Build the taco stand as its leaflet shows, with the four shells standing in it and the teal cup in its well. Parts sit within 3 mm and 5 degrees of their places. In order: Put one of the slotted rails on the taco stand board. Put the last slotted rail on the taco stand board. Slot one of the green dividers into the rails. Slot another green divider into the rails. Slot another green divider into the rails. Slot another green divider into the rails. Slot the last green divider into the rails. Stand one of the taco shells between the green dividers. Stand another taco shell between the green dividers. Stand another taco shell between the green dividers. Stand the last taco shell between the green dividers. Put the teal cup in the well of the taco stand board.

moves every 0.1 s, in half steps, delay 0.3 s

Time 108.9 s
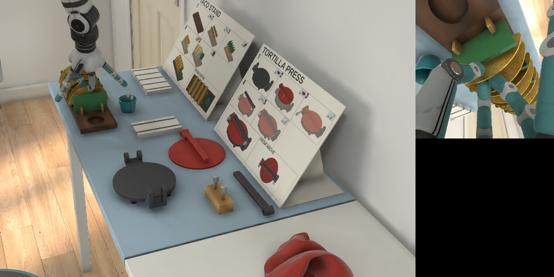C531 R415704663493596528458472586011t500486647i603467638m508510646r491511647l395466637e383552622

R604512543482466510500t500489500i504499496m507510500r493510500
R588532534481468507500t500488500i503499498m507510501r493510500
R564550525485474504500t500488500m507510500r493510500
R534550513490482502500t500488500i504499496m507510500r493510500
R511538505496490500500i503499497
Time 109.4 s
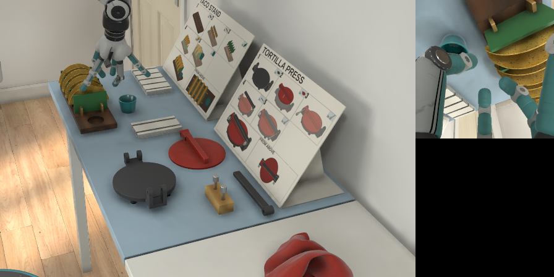C531 R435701671484597516444477580042t500470647i608465633m517523646r483523647l392465634e392560627

R500520500498496499500
hold
Rm501501500r499501500
hold
R501500498
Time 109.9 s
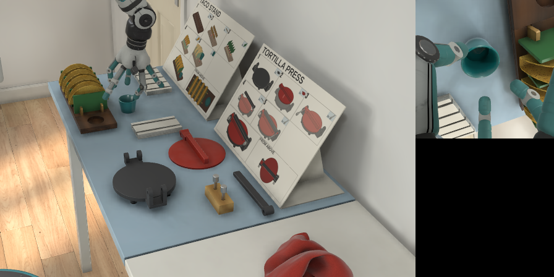C531 R444712674479598505433482573072t500455647i612464630m526535646r474535647l392465634e401574634

R501514498
R499532497
R498540499
R498536499
R499528497
R499518497
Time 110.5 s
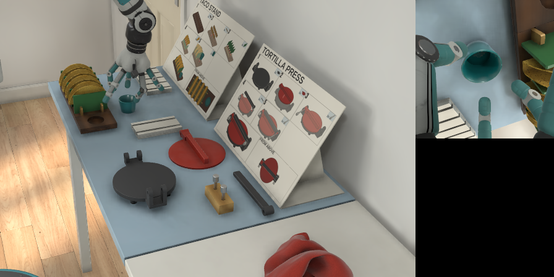C531 R444716674479598505433482573074t500455647i613464629m526536646r474536647l392465634e402576635

R499508497
hold
R499498497500498500500
hold
Rt500502500m499499500r501499500l495498495
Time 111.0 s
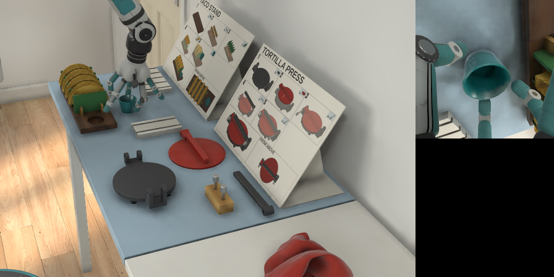C531 R444723674479598505433482573074t500455647i613464629m526536646r474536647l392465634e405581637

Rt500506500m497496500r503496500
Rt500509500m495494500r505493500
Rt500511500m494492500r506491500
Rt500506500m494491500r506491500
Rt500506500m497496500r503496500
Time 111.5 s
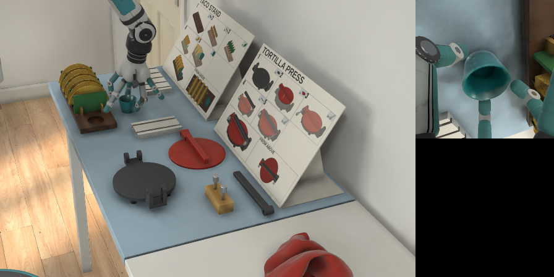C531 R444723674479598504433483572068t500458647i613464629m525534646r475534647l391465633e405581637

Rt500502500m500499500r501500500
Rt500506498i498500501m499498499r502499499l497499497
Rt500509496i494502505m496495497r504495497l501500500
Rt500510496m495493497r504493497l504501503
R498496499i494502505l505502504
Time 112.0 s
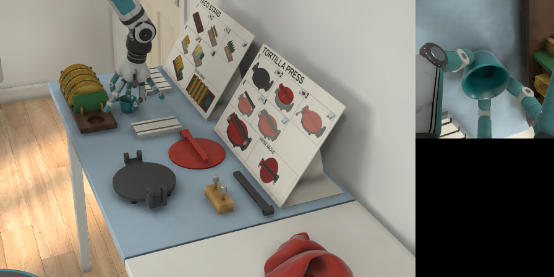C531 R444723674479598504433483572053t500466647i613464629m521529647r480528647l391465633e405581637

R498482499i494502505m495493497r505493497l504501503
R500464496i494502505l502501501
R500456480500504500500i494502504
R499458458500510500500i494502504r505494498l499500499
R496470428502520501500i494502504
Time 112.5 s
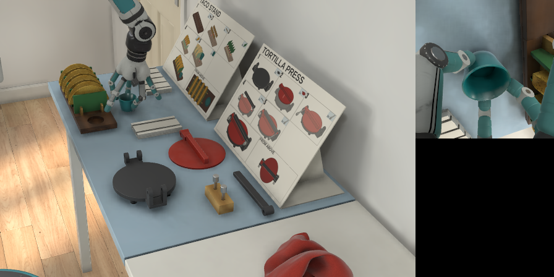C531 R443721674479598504433483572051t500468647i605466636m520528646r480527646l400468640e404580636

R487484404502526501500i493502504l497499498
R461492407500528500500i493502504
R436494427498528499500
R425496453498524499500i495502503
R427498473500518500500
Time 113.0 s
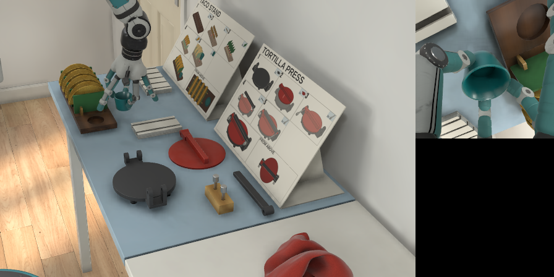C531 R441713657480598509445482582051t500468647i595469642m520528646r480527646l404469643e402570626

R440498486499512502500
R459496493499508502500
R478498495
R493498497
hold
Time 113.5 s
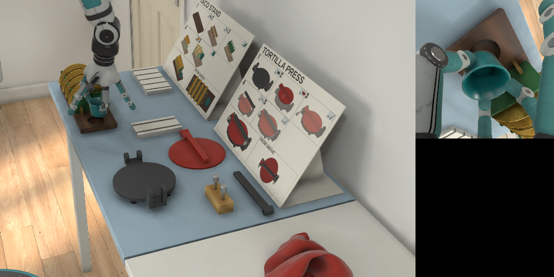C531 R424713648482598511461482590051t500468647i590471645m520528646r480527647l403469642e395560621

hold
R498510499
R498520499498500499500
R501522498
R499518497
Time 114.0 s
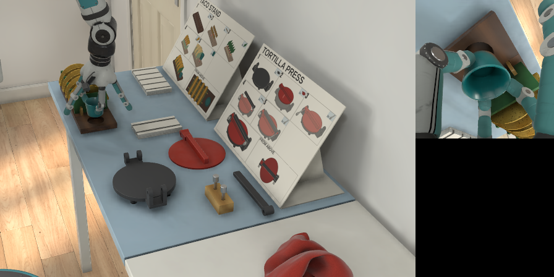C531 R422713648482598512462482591051t500468647i589471645m520528646r480527647l403469642e394559621

R499516497
R498514499
R500514500
R501512498
R499506497
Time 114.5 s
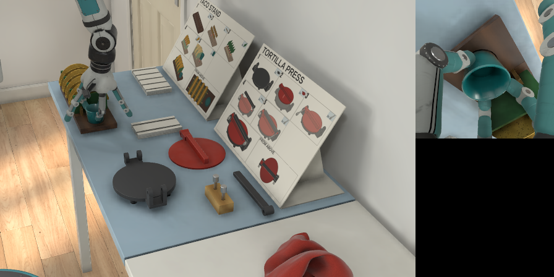C531 R422719648482598511462483591051t500468647i589471645m520528646r480527647l403469642e398563623

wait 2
Rt500507498m496494498r503495498
Rt500502499m499498499r501498499l499500500
R500500496t500499500m500501500r500501500
Rr500501500
R498500495t500499500m500501500r500501500
Rt500499500m501500500r499501500l501500501
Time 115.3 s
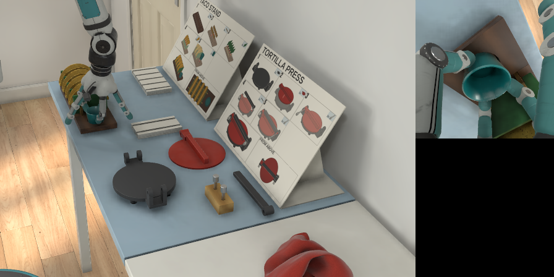C531 R422721648483598511462483591051t500468646i589471645m521529646r480527646l403469642e399565624

Rt500496500i502499499m502502500r498502500l500500501
Rt500494500i509497495m504504500r496504500l495498496
Ri513496492m503504500r497503500l492497494
Ri513496492m501502500l488496490
Ri513496491m500499500
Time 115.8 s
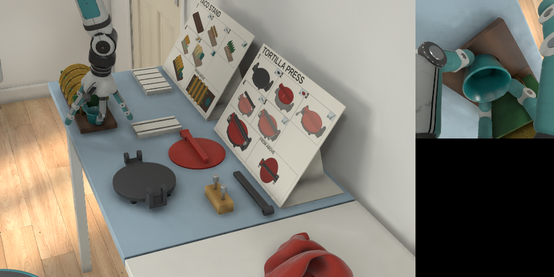C531 R422721647482598511462483591056t500466646i590471645m522531646r479530647l402469642e399565623

R501492498t500499500i512496491m499498500l493498494
R500476496
R497456492i505498495
R489434486
R476416480
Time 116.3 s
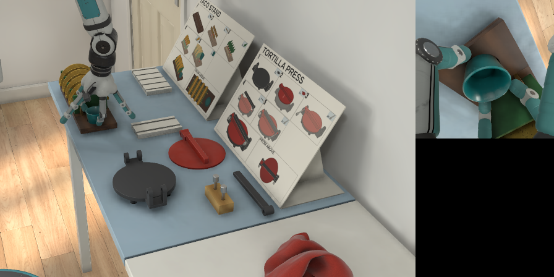C531 R422720647482598511462483591065t500460646i608465634m524533646r476533647l395466636e399565623

R465404475i504499496
R459400475i504499496
R460410477
R467426481
R476448485
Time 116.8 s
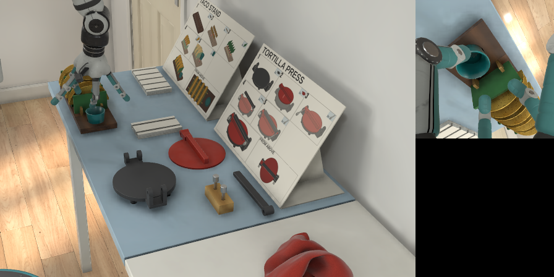C531 R418702643483598511462483591064t500460647i610464632m524532646r476533647l395466636e385551615

R485466489
R494484495
hold
hold
hold
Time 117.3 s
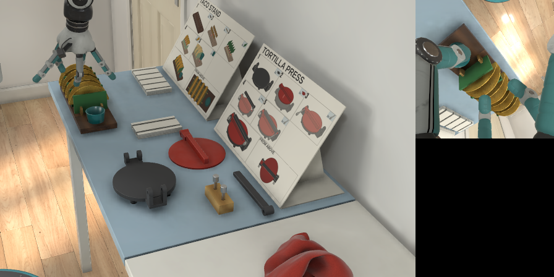C531 R410684639483598511462483591064t500460647i610464632m524532646r476533647l395466636e367540606

hold
hold
hold
hold
hold
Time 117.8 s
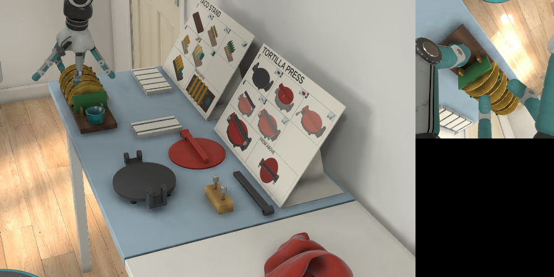C531 R410683639482598511462483591064t500460647i610464632m524532646r476533647l395466636e366540606

hold
hold
hold
hold
hold
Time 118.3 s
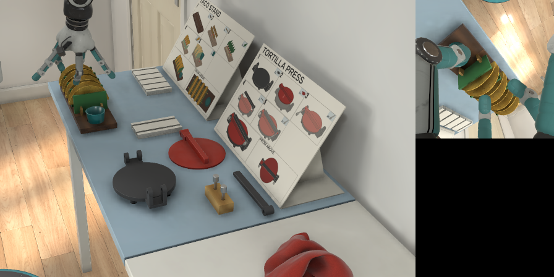C531 R410683639482598511462483591064t500460647i610464632m524532646r476533647l395466636e367540606

done
